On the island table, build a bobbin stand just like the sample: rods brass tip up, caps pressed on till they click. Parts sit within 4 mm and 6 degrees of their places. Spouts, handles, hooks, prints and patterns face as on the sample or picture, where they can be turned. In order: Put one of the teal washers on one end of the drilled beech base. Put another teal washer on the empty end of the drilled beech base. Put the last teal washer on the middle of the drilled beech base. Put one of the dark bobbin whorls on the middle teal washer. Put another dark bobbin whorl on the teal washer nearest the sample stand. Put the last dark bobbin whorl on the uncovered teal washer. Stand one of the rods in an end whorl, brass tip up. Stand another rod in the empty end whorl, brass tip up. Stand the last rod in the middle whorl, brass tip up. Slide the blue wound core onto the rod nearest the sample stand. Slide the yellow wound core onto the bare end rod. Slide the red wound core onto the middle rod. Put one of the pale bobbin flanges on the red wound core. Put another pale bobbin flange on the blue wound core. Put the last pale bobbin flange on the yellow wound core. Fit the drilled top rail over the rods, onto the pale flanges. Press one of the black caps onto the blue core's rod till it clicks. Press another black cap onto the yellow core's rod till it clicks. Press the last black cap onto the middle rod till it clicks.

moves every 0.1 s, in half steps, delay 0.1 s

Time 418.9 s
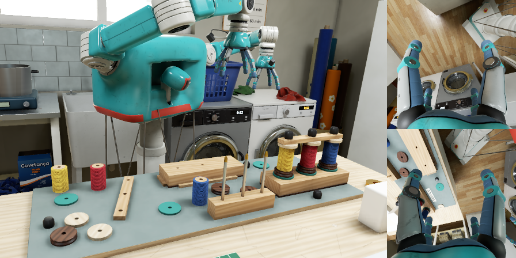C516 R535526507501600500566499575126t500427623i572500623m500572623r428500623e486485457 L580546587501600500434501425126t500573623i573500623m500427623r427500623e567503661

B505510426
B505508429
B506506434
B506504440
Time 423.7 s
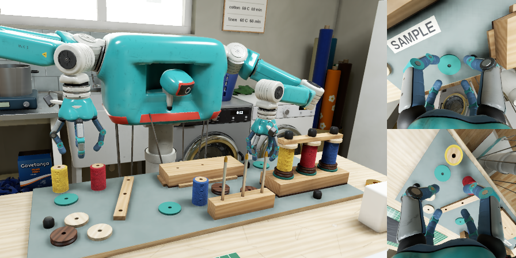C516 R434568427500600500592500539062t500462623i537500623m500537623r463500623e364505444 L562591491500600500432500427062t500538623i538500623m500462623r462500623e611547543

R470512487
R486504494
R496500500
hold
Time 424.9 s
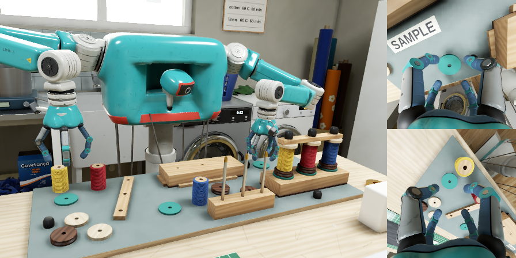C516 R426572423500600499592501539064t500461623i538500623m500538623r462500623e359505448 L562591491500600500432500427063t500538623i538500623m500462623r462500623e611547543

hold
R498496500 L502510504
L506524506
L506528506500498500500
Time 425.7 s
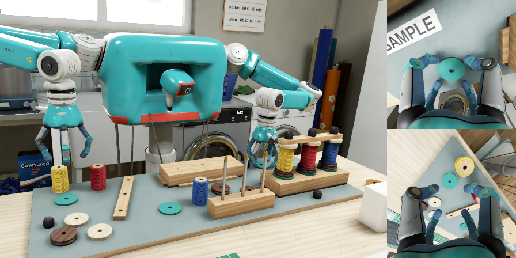C516 R426572423500600499592501539064t500461623i538500623m500538623r462500623e359505448 L564597492500600500432500426063t500538623i538500623m500462623r462500623e611549546

hold
L500498502
L500502502
L500504502
L500504500
L498502500
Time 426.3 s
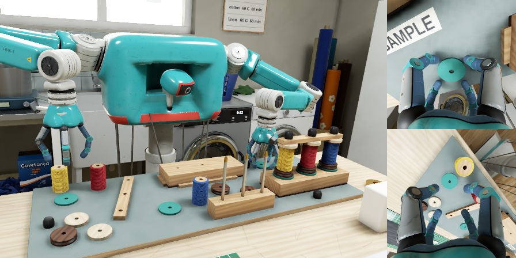C516 R426572423500600499592501539064t500461623i538500623m500538623r462500623e359505448 L564598492500600500432500426063t500538623i538500623m500462623r462500623e611549547

L498502502
L500498502
hold
hold
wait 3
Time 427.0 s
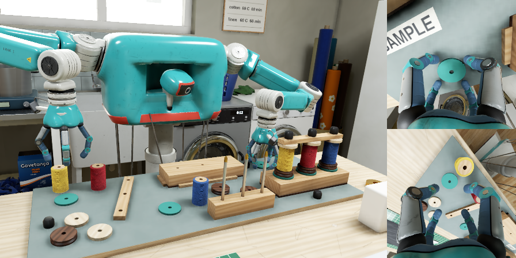C516 R426572423500600499592501539064t500461623i538500623m500538623r462500623e359505448 L564598492500600500432500426064t500538623i539500623m500461623r462500623e611550547

hold
L498498500t500496500i496500500m500504500r504500500
Lt500495500i495500500m500505500r505500500
Lt500495500
Lt500495500i495500500m500505500r505500500
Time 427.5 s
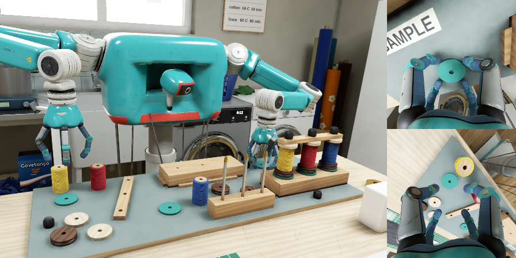C516 R426572423500600499592501539064t500461623i538500623m500538623r462500623e359505448 L564598492500600500432500426058t500535623i536500623m500464623r465500623e611550546

Lt500495500i495500500m500505500r505500500
Lt500495500i495500500m500505500r505500500
L500498502t500499500i499500500m500501500r501500500
Lt500495498i494500498m500507498r506500498
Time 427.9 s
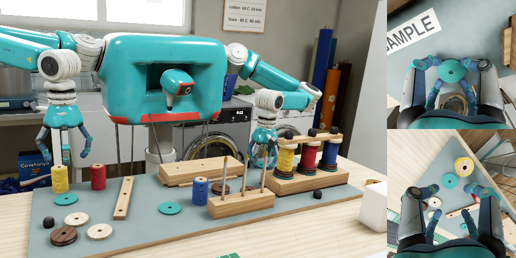C516 R426572423500600499592501539064t500461623i538500623m500538623r462500623e359505448 L564598492500600500432500426052t500532624i533500623m500466623r468500623e611550546

Lt500493497i491500497m500510497r509500497
Lt500493498
Li492500498m500508498
hold
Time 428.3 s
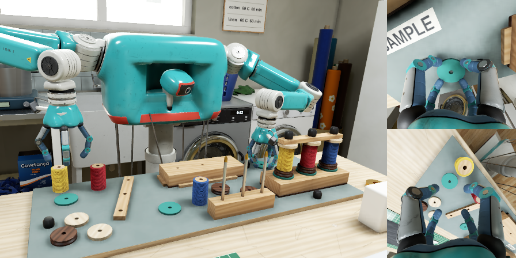C516 R426572423500600499592501539064t500461623i538500623m500538623r462500623e359505448 L564598492500600500432500426049t500530623i532500622m500468623r469500623e611550546

hold
hold
L500496502
hold
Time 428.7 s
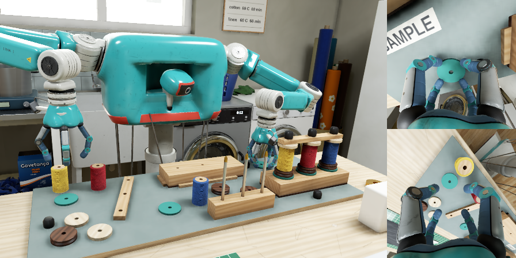C516 R426572423500600499592501539064t500461623i538500623m500538623r462500623e359505448 L564598492500600500432500426050t500530623i532500622m500468623r469500623e611550546

hold
Lt500494498i493500499m500508498
Li493500498m500508498r508500498
Lt500496499i491500498m500509498r509500498
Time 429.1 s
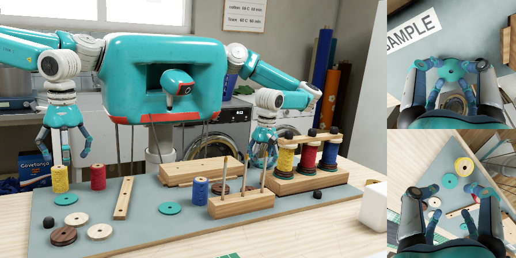C516 R426572423500600499592501539064t500461623i538500623m500538623r462500623e359505448 L564598493500600500432500426042t500526622i529500622m500470622r471500622e611549546

Lt500495498i490500497m500511497r511500497
Lt500494498i489500497m500512497r512500497
Lt500493498i487500496m500513496r513500496
hold
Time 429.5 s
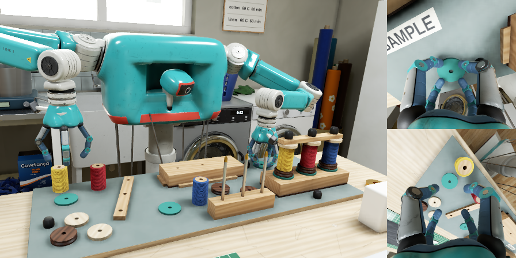C516 R426572423500600499592501539064t500461623i538500623m500538623r462500623e359505448 L564598493500600500432500426042t500526622i529500622m500470622r471500622e611549546

L500500500
L500498500
L500492500
L498484500
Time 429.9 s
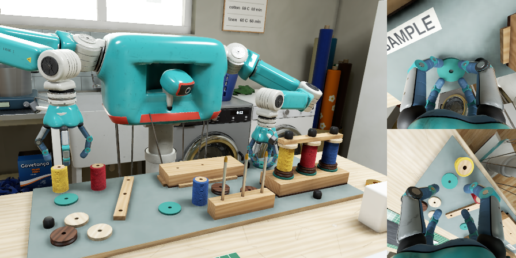C516 R426572423500600499592501539064t500461623i538500623m500538623r462500623e359505448 L564597492500600500432500426042t500526622i529500622m500471622r471500622e611549546

L496476500
L488470498
L480466493
L468466489e495488460
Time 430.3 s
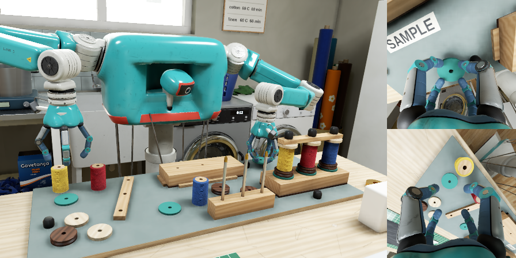C516 R426572423500600499592501539064t500461623i538500623m500538623r462500623e359505448 L562592492500600500432500426042t500526622i529500622m500471622r471500622e611548544

L458466485500498500500e493476446
L448466483e490470434
L440468480500498500500e482472426
L433468476500496500500e472470417
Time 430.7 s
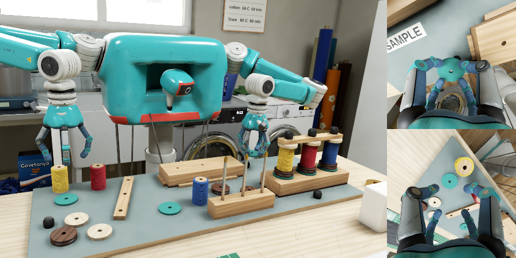C516 R426572423500600499592501539064t500461623i538500623m500538623r462500623e359505448 L552585488500600500433500426042t500526622i529500622m500471622r471500622e609543533

L427466474500496500500e464462413
L427468474500496500500e458462417
L435472476e456476431
L452480483e467488453
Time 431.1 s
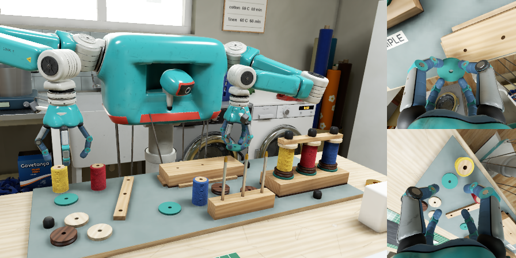C516 R426572423500600499592501539064t500461623i538500623m500538623r462500623e359505448 L536579482500600500436500424042t500526622i529500622m500471622r471500622e602536514

L470490491500498502500e481488474
L486496498e492490488
hold
hold
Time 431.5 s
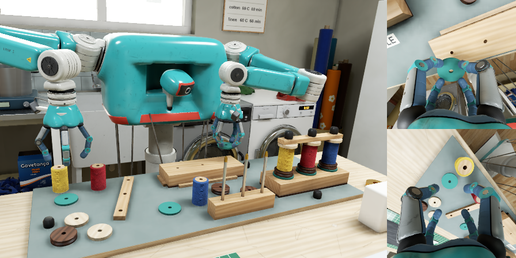C516 R426572423500600499592501539064t500461623i538500623m500538623r462500623e359505448 L531577480500600500436500423042t500526622i529500622m500471622r471500622e597533507

hold
hold
hold
hold
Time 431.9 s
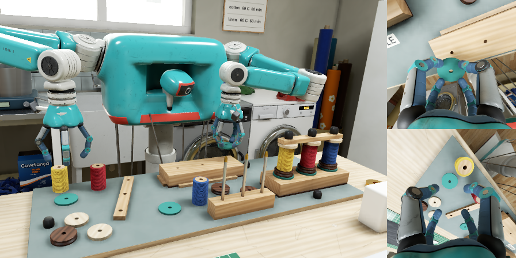C516 R426572423500600499592501539064t500461623i538500623m500538623r462500623e359505448 L531577480499600500436500423042t500526622i529500622m500471622r471500622e597533507

L500504496
L500514488
L499526480
L499532476
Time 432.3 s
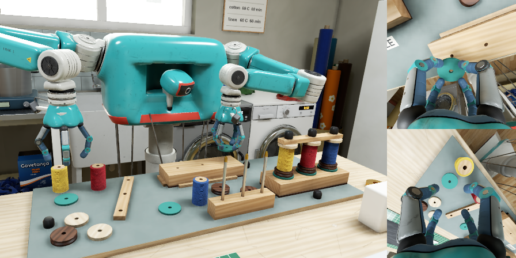C516 R426572423500600499592501539064t500461623i538500623m500538623r462500623e359505448 L531579478499600500436500423042t500526622i529500622m500471622r471500622e597534507

L498532482
L498528490
L500520498
L500510500
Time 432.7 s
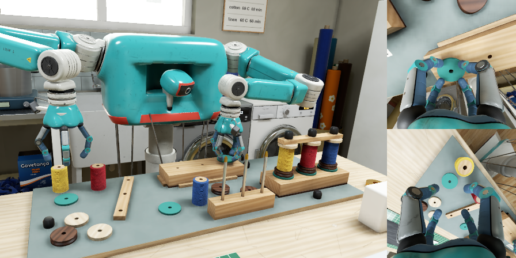C516 R426572423500600499592501539064t500461623i538500623m500538623r462500623e359505448 L531587474499600500436500423042t500526622i529500622m500471622r471500622e595537507

L500504502
L498500502
hold
hold
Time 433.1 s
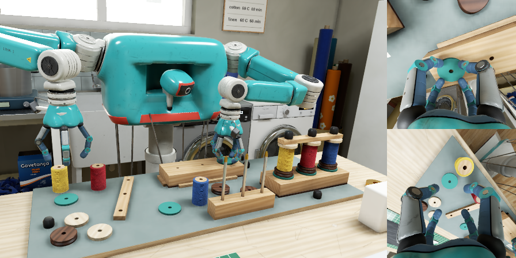C516 R426572423500600499592501539064t500461623i538500623m500538623r462500623e359505448 L531588474500600500436500423042t500526622i529500622m500470622r471500622e595538507

hold
L500498504
L500496504
hold
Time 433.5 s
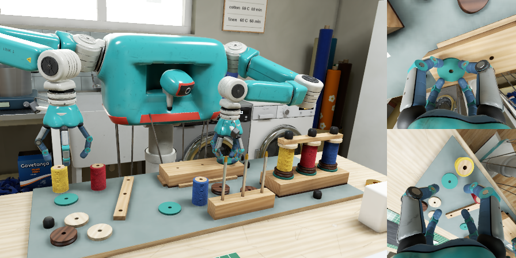C516 R426572423500600499592501539064t500461623i538500623m500538623r462500623e359505448 L531588474500600500436500423042t500526622i529500622m500471622r471500622e595538507

L500498502
Lt500498499i492500498m500508498r508500498
L498496502t500506500i502500500m500499500r498500500
Lt500512501i508500501m500492501r491500501
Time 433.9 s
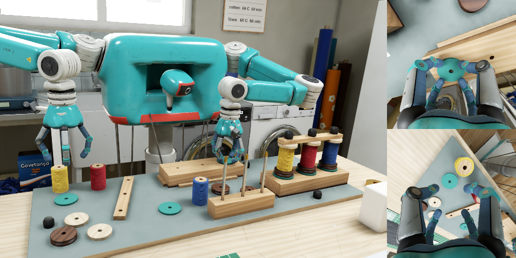C516 R426572423500600499592501539064t500461623i538500623m500538623r462500623e359505448 L531588475499600500436500423042t500526622i529500622m500471622r471500623e595538507

L500492500t500508501i505500501m500495501r495500501
R500502500500504500500 L502484500t500507501i507500501m500492501r492500501
R500510500500510500500 L508476500m500496500r496500500
R498522500500518500500 L528462501500500498500
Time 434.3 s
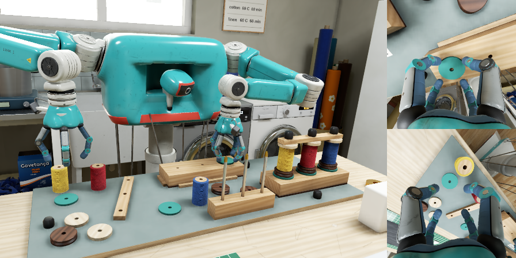C516 R426573423500600500593501537064t500461623i538500623m500538623r462500623e359505448 L531586474499600500436499423057t500535623i535500623m500465623r465500623e595537507

R498534498500526500500 L550450501
R500542498500532500500 L568444502
R500546496500534500500 L582440500
R500544496500532500500 L586440500
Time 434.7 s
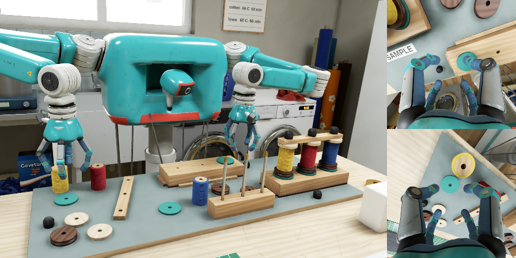C516 R426581422500600500599500517064t500461623i538500623m500538623r462500623e360509447 L543575474500600500436500423061t500537623i537500623m500463623r463500623e602530512

R500540498498528500500 L586438500
R500532500498518500500 L588438498
R500522500500508500500 L586440498
R500512502 L586440500
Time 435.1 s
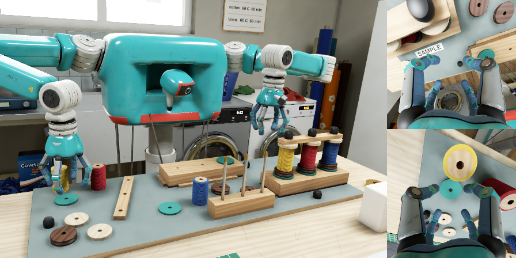C516 R426590422499600500600501500064t500461623i538500623m500538623r462500623e361513445 L563562474500600500436500423061t500537623i537500623m500463623r463500623e611520525

L584440500500500498500
L574446500
L560456500
L542470499
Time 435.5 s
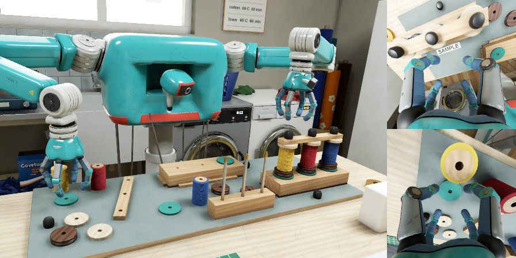C516 R426591422499600500600501499064t500461623i538500623m500538623r462500623e362514445 L578551474500600500436500423061t500537623i537500623m500463623r463500623e615513534

L524482501
L510490502
hold
hold
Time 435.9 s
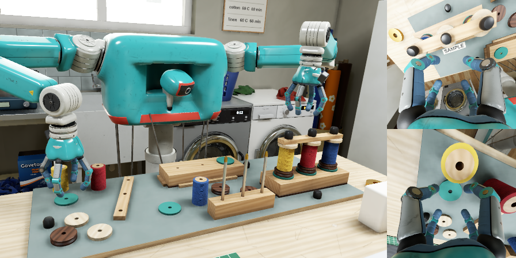C516 R426591422499600500600501499064t500461623i538500623m500538623r462500623e362514445 L585546474500600500436500423061t500537623i537500623m500463623r463500623e616510537

hold
R494510502
R490524502
R492530502
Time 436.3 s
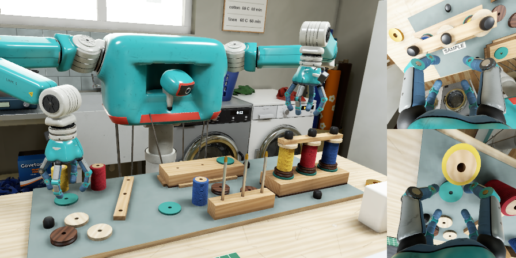C516 R425593422499600500600501499064t500461623i538500623m500538623r462500623e361515445 L585546474500600500436500423061t500537623i537500623m500463623r463500623e616510537

R496528502
R498516502
hold
hold
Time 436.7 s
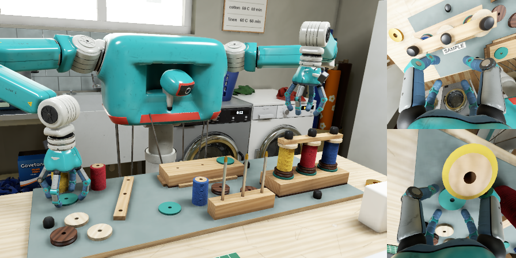C516 R424598422499600500600501499064t500461623i538500623m500538623r462500623e361518445 L585546474500600500436500423061t500537623i537500623m500463623r463500623e616510537

hold
R500500502
R500502502
R500502500
R500502500
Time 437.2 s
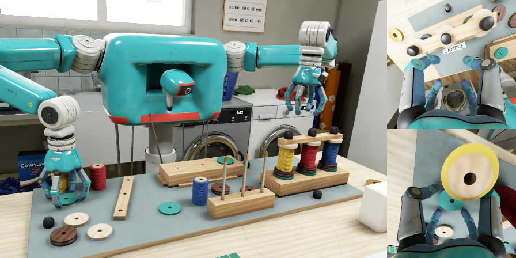C516 R424598422499600500600501499064t500461623i538500623m500538623r462500623e361518445 L585546474500600500436500423061t500537623i537500623m500463623r463500623e616510537

R500504502
R500504502
R500498502
hold
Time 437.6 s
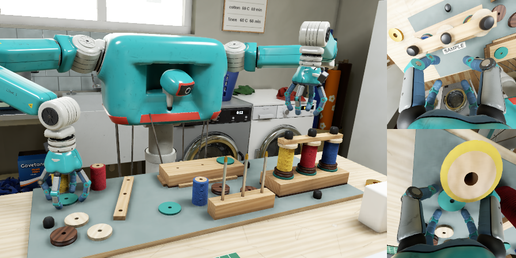C516 R424599422500600499600500499063t500461623i538500623m500538623r462500623e362518445 L585546474500600500436500423061t500537623i537500623m500463623r463500623e616510537

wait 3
Rm500501501
Rr499500501
hold
Rt500505500i495500500m500495500r505500500
hold
R498498502500502500500t500505500m500495500
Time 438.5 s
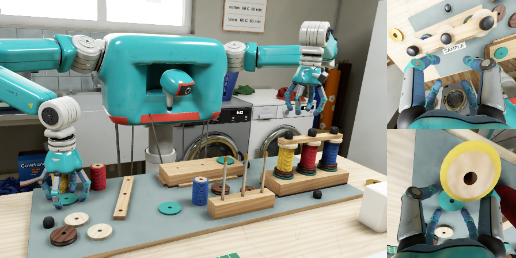C516 R425599422500600500600500499062t500462623i538500623m500538623r462500623e362518445 L585546474500600500436500423061t500537623i537500623m500463623r463500623e616510537

Rt500506500i495500500m500495500r505500500
R498498500500500500500t500506500i495500500m500495500r505500500
Rt500506500m500494500r505500500
Rt500502500i499500500m500498500r501500500
